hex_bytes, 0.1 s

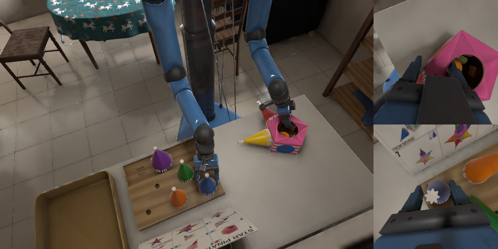R -8 988 344, 2 85 -53, -100 -1 -5, 66. L 388 1004 650, 40 91 -8, -20 0 -98, 70. Base. Camera 1094, -8 84 54, 100 10 0

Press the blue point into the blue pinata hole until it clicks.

8008008008008008005338028007FB800800800AF2800800800
